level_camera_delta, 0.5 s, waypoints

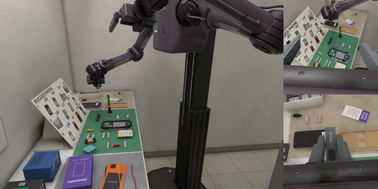R -309 375 1234, -7 66 74, 99 -1 11, 20. L -55 6 719, -44 45 78, 89 13 43, 110. Base. Camera 562, 0 34 94, 100 0 0

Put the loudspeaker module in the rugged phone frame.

R498501502500500500499 L497500503500500500500 B489527500
